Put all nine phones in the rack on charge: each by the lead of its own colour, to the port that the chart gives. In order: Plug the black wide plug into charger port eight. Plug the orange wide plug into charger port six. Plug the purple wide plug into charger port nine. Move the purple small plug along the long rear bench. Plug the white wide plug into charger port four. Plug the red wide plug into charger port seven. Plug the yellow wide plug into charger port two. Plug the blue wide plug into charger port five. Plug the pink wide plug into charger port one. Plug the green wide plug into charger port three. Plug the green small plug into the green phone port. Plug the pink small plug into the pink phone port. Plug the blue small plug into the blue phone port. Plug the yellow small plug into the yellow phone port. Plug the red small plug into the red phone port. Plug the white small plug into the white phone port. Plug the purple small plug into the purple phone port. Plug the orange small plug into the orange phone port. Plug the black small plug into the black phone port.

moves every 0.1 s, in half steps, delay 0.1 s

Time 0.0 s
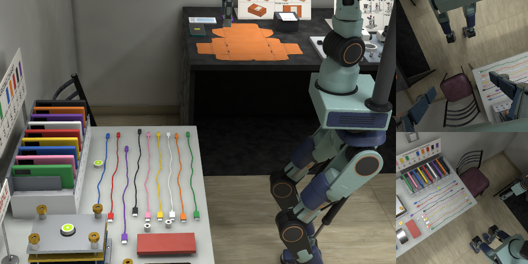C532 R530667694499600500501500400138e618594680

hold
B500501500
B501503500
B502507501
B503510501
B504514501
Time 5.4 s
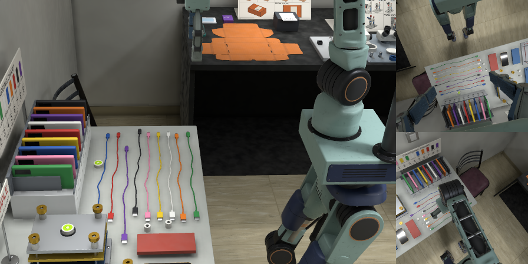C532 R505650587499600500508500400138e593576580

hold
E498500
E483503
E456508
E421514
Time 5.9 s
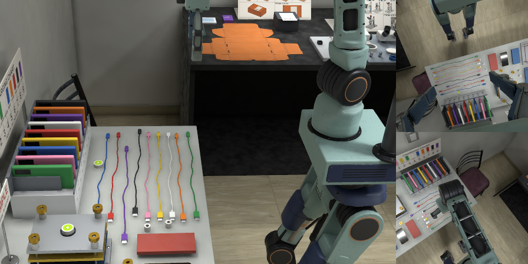C532 R505650587499600500508500400138e593576580

E390520
E369524
E361526
E367524
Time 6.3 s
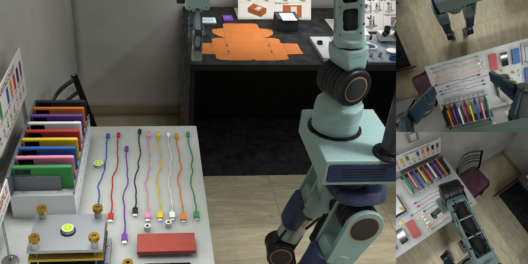C532 R505650587499600500508500400138e593576580

E387520
E419515
hold
hold
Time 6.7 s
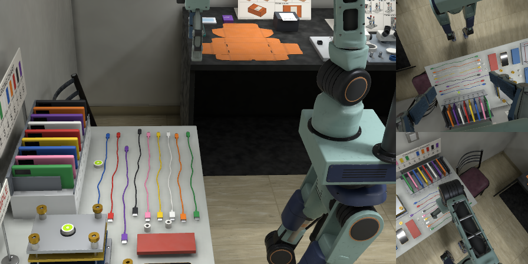C532 R505650587499600500508500400138e593576580

hold
hold
hold
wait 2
R486528497495512493460
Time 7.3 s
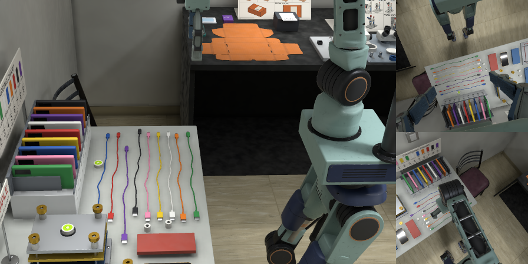C532 R505650587499600500508500400138e593576580

R473556491490526489460
R464570490488532485460
R467568491488532485460
R469566490489530487460
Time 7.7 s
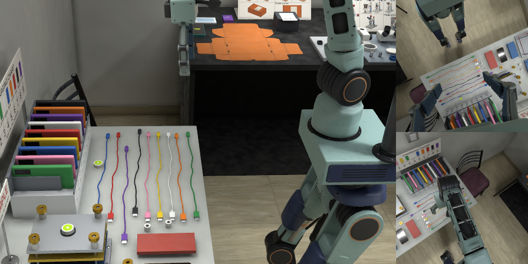C532 R500661586508599492489493401107e582579576

R469566490489530487460
R469566490487530488460
R467566491487530488462
R469566490489530487500
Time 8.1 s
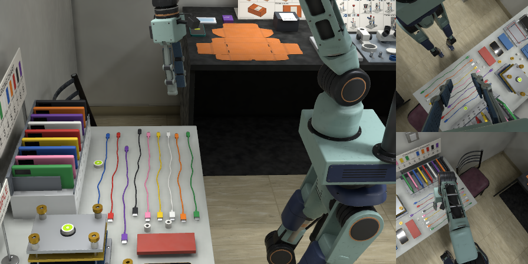C532 R493676583515597481466487407048e566585573

R469568490489532487500
R469568490490532489500
R467566491488530490500e439546503
R467566491487530488500
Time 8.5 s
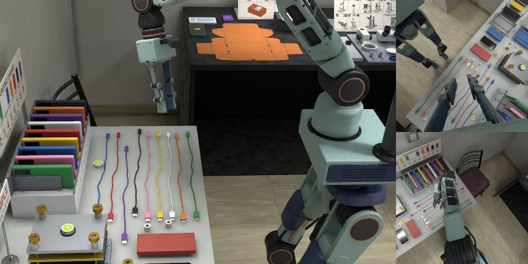C532 R485692581520592467441484421032e548597573

R465568492489530487500
R467566491489530487500
R467566491487532488500
R465566492489532487500
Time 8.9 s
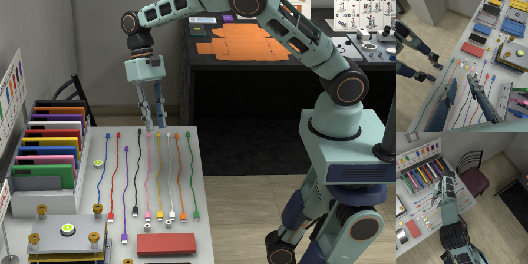C532 R479705579521587456425485435032e538606576

R465566492489532487500
R466566489487530488500
R467564491488530490500
R467566491490532489500
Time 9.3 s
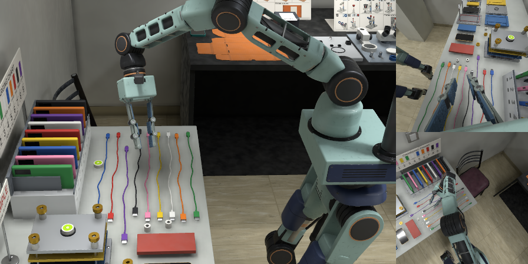C532 R471720577518580443411489455032e528620581

R469566492489532487500
R473568491489530487500
R475568490490528489500e479558518
R481568488490526491500e483554511
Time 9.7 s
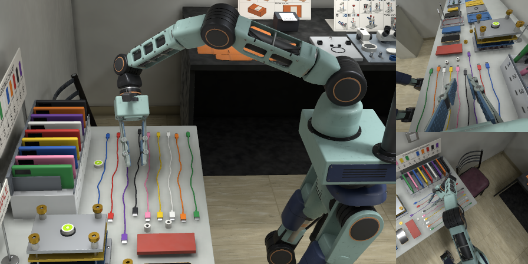C532 R465735575512574433403496477032e522633587

R487564488493524492500
R493540494496514495500
hold
hold
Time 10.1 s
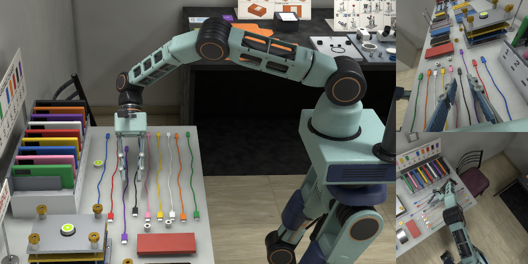C532 R462745573507570429400501491032e519643589

hold
R510518469501502502491
R516536441
R517542432502502499500
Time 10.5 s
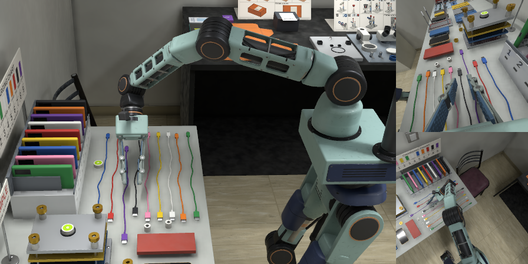C532 R464748569506570429400500492026e519643588

R515540448502502499500
R511538462
R508534476500502500500
R504528488
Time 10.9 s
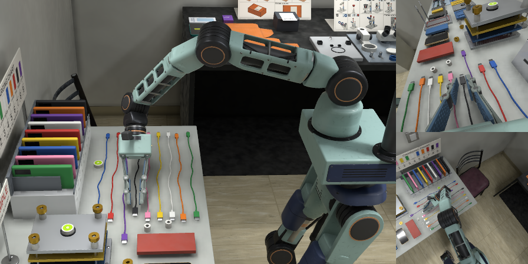C532 R466756559505570429400500493023e519644582

R500520496
R497510499
hold
hold
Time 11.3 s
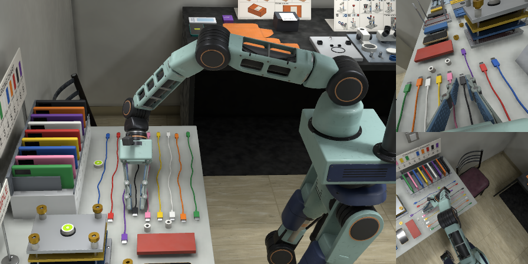C532 R467759558505570429400500493023e518646582

R499508498503500501490
R499508498503500501490
R497508499503500501490
R496508500500500500484
hold
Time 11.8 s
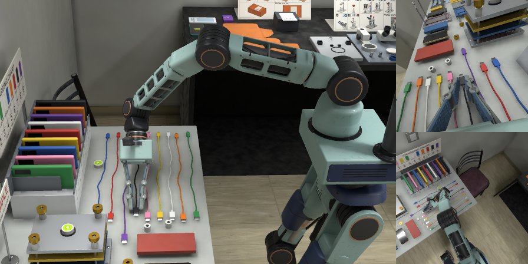C532 R467759558505571429400500493016e518646582

hold
R498508501503502501500
hold
hold
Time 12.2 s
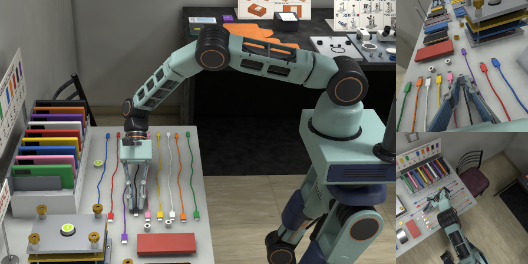C532 R467759558505570429400500493015e518646582

R498470501500506500500
R499434503500512500500e519434489
R500406504501520502500e530410483
R501406508500524500500
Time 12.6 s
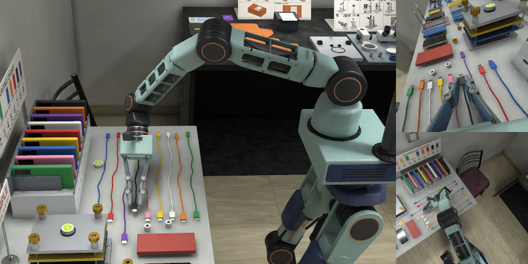C532 R467752558501570429400500498015e520639581

R498406518499530498500
R496408529499534498500
R494416543500536500500
R490426555500534500500
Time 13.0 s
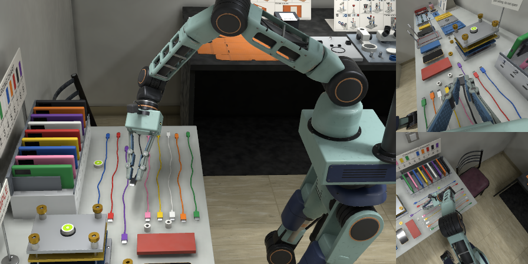C532 R466732562485571431402500521015e529619580

R486434567499534498500
R484442576499536498500e532460512
R483452581500536500500e526470512
R482464583500536500500
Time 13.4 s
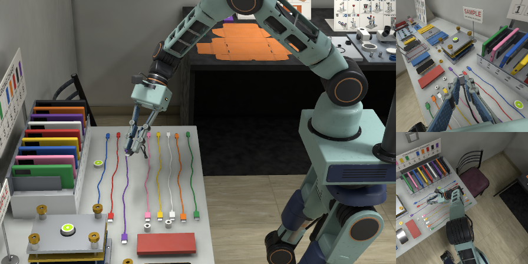C532 R464717576468571437411500546015e538607582

R479478587500536500500
R480492589500536500500
R481510586501538502500
R481528582501536502500
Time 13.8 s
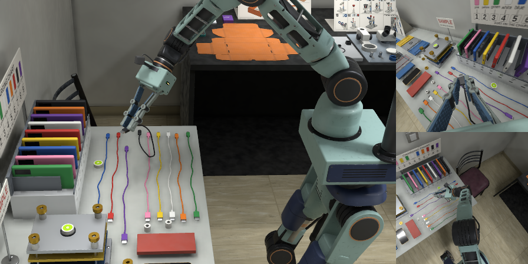C532 R459712595452571448427500568015e541603587

R482546577500536500500
R481558575500538500500e475532513
R481562571503538501500e471536509
R482566566503536501500
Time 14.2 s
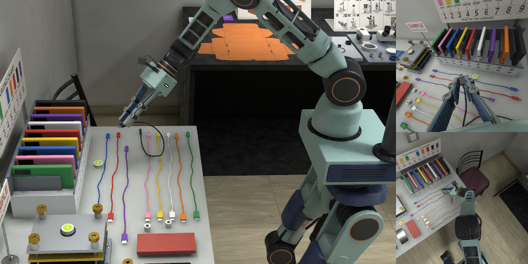C532 R455721612440570463448501586015e538608591

R479568563502536499500
R475570560500536500500
R466564553501534502500
R460560547503532501500
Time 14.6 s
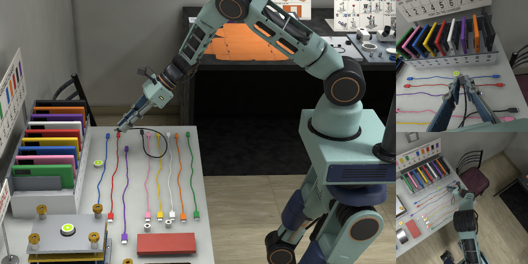C532 R450737628431571482476501597015e529620595

R453550534502524499500
R449538519502518499500
R450526510503512501500
R456518501501506502500e484534491
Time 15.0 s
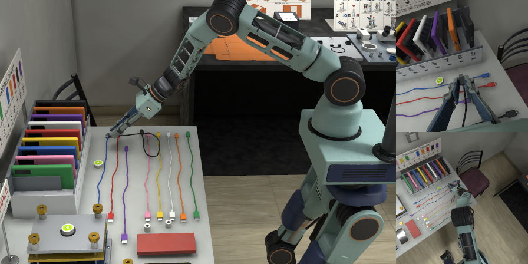C532 R442746634430571493491500600015e525628596

R463510497
R469506497
R480502499
R493502498
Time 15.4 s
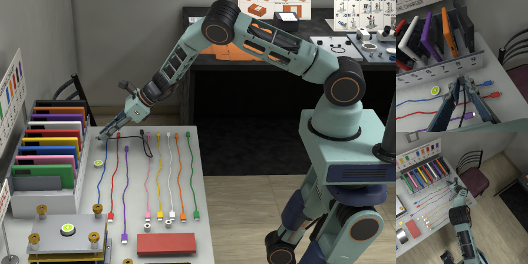C532 R433749634429570495494500600015e523634595

hold
hold
R487496500500502500500
R475492503
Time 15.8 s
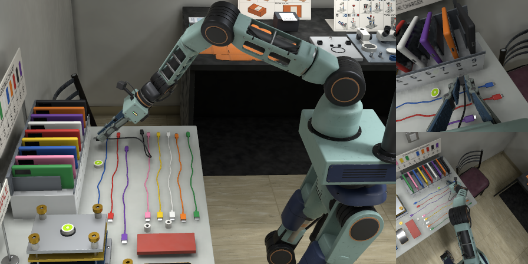C532 R432750634429570496494500600015e523634595

R479496501499502498500
R489502500
R493504498
R495506498
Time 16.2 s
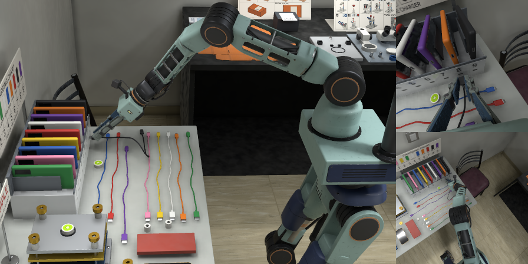C532 R428749634430571496495500600015e522635595

R495504498
R493502498
R485500499
R478500498
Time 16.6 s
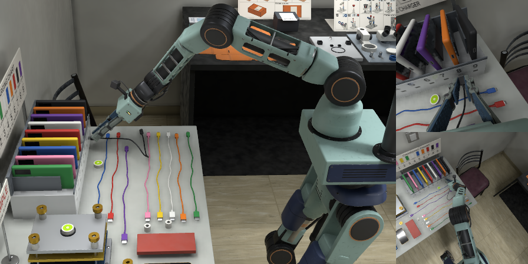C532 R427749634430571496495500600015e522637596

R473500497
R473500497
R478500498
hold
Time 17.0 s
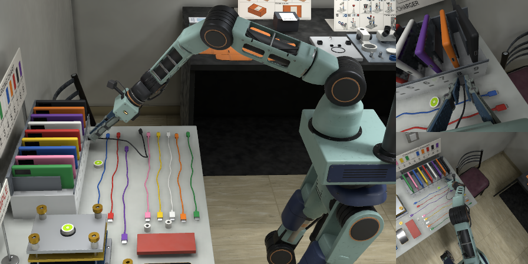C532 R425749634430572496495500600015e522637596

R489500498
R497500499
R499500498
R497500499501500502500
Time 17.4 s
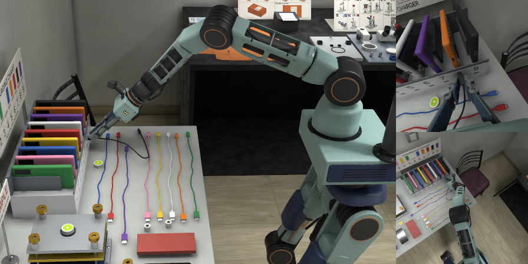C532 R426749634430571496495500600015e522637596

hold
hold
R497500499500500500512
hold
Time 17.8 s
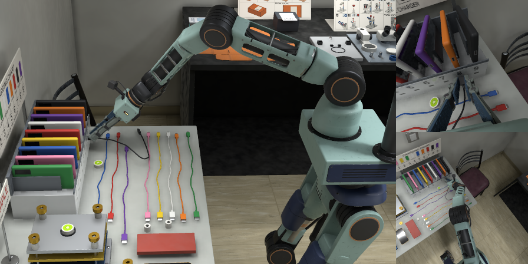C532 R426749634429571497495500600015e522637596

hold
hold
R506496500500498500505
R533478498500496500500
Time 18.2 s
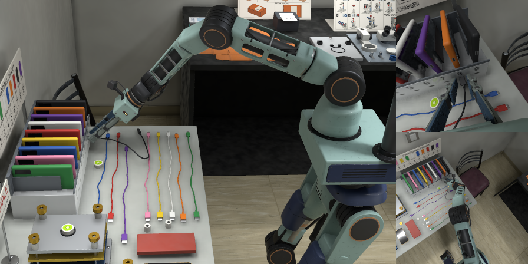C532 R425749634430571497495500600027e522637596

R564460493500492500500
R575458485500484500500e525440493
R572468475500478500500
R564480466497470499500
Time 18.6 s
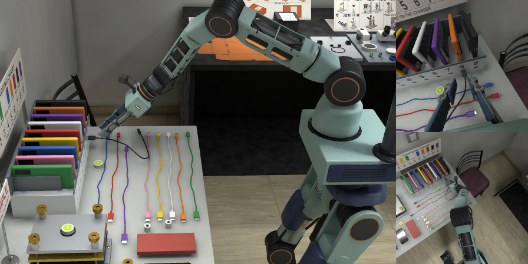C532 R436742632430571493489499599033e526627595

R561486458497464499500
R559492452499462498500
R555498448500462500500
R553500446498462501500
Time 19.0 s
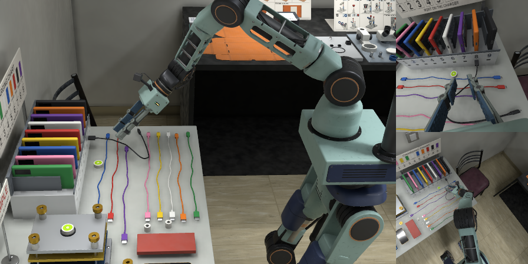C532 R451739622434571474463499593033e530620597

R555502446497460499500e501498502
R554500444499460498500
R551500443499460498500
R552500444499462498500
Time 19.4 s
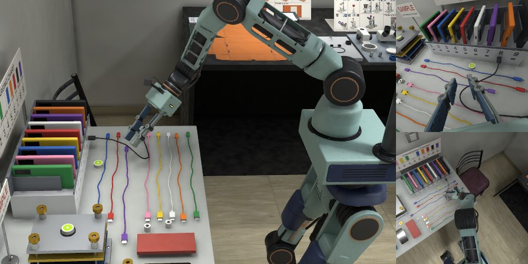C532 R462739611444571457438499579033e531619596

R552500444497462499500
R549498443498462501500
R550498445500462500500
R551498443499462498500
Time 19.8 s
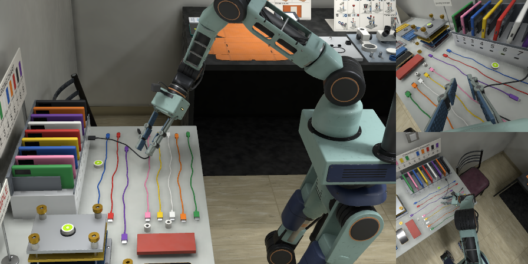C532 R472739600456571444421499561033e531618596

R549498443499462498500e497500480
R550496445497462499500e496500478
R550496445500462500500
R550498445500462500500
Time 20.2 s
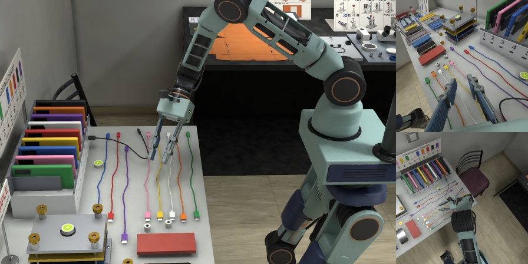C532 R483738588474571434407500537032e531617592

R548500444499462498500
R544506447499464498500
R541516449500464500500
R535530455498468501500
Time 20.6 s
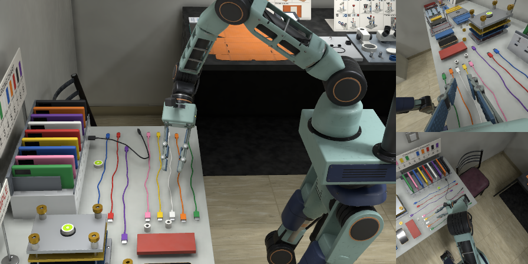C532 R493738576493571430401500510033e531616587

R525536463499472498500
R515524477499484498500
hold
hold
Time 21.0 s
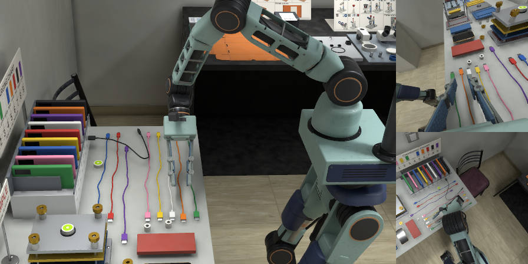C532 R499744568507570429400500490033e528621583

R499500503
hold
hold
R504520471500500500491
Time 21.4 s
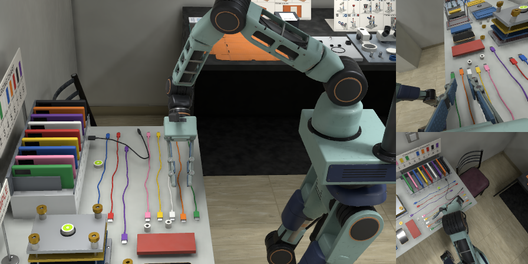C532 R499744569507570429400500490033e528621584

R510538441e491516469
R512548434e489522466
R509544450e489522476
R506540466501502502500e489522483
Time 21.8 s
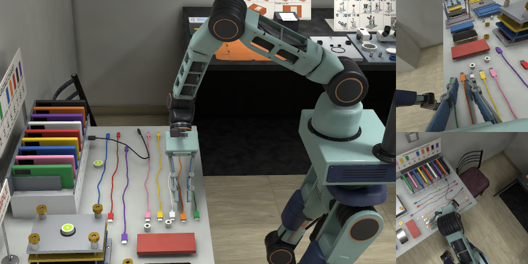C532 R501752558507570429400500490023e526624579

R504536475e490522491
R501528487
R499518498
R500510500
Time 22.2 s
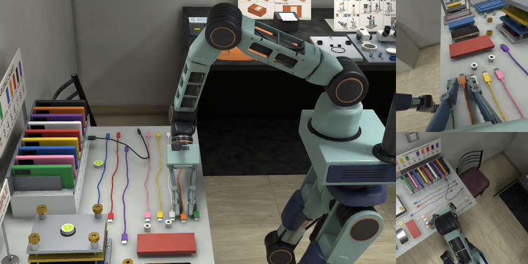C532 R502759553506570429400500491023e524629577

hold
R500506500502500499477
hold
hold
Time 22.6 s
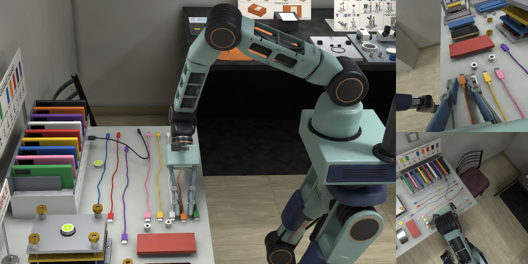C532 R502759553507570429400500491021e524630577

hold
hold
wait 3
R498470501501506502500
R496434501501514502500
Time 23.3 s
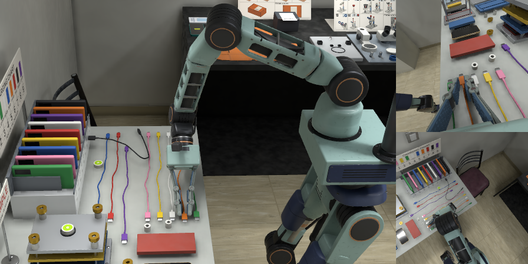C532 R502759553507570429400500491015e524630577

R498414505500520500500
R496414508499524498500
R487420518499530498500e548430502
R480424527499534498500e548436503
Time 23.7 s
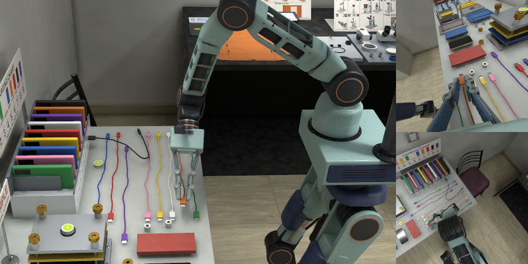C532 R501741555494571430400500508015e535610577

R473434536498536501500e545448511
R464444546498536501500
R456452555500536500500
R452462560500536500500
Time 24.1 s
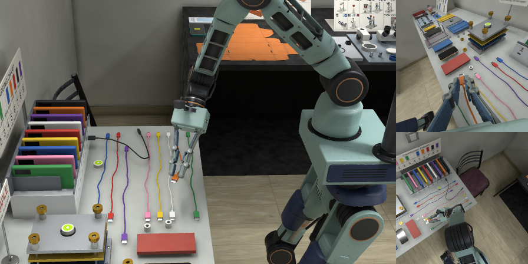C532 R496728562477571433405500532015e542602579

R448472562500536500500
R447480564500536500500
R447492564500536500500
R447500564501538502500
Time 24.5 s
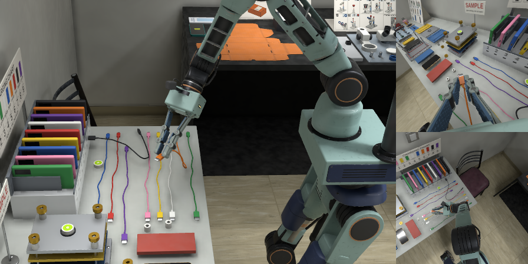C532 R485722575461571441417500556015e546598582

R446512563501538502500
R448522562501536502500e477522502
R449534559500536500500
R449540557500538500500
